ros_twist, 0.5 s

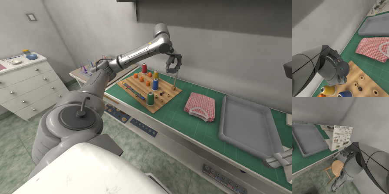R 349 -161 323, 0 0 -100, 54 -84 0, 104, tips 9 -10 133, 25 112 135, 7 113 135, -11 113 131. L 682 280 232, 0 1 -100, -92 39 0, 50, tips 13 -17 134, 26 -84 135, 7 -82 135, -11 -47 60. Base. Camera 119 53 551, 56 45 -70, 62 -78 0

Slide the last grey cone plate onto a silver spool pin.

right_twist: {linear: {x: 0.000, y: -0.002, z: 0.000}, angular: {x: 0.00, y: 0.00, z: 0.00}}
right_gripper: {position: 0.104}
right_thumb: {thumb_x: 0.000, thumb_y: 0.000, thumb_z: 0.000}
right_index: {index_x: 0.000, index_y: 0.000, index_z: 0.000}
right_middle: {middle_x: 0.000, middle_y: 0.000, middle_z: 0.000}
right_ring: {ring_x: 0.000, ring_y: 0.000, ring_z: 0.000}
left_twist: {linear: {x: 0.019, y: -0.145, z: -0.043}, angular: {x: 0.00, y: 0.00, z: 0.09}}
left_gripper: {position: 0.035}
left_thumb: {thumb_x: 0.000, thumb_y: 0.000, thumb_z: 0.000}
left_index: {index_x: 0.000, index_y: 0.000, index_z: 0.000}
left_middle: {middle_x: 0.000, middle_y: 0.000, middle_z: 0.000}
left_ring: {ring_x: 0.000, ring_y: 0.000, ring_z: 0.000}
cmd_vel: {linear: {x: 0.000, y: 0.000}, angular: {z: 0.000}}
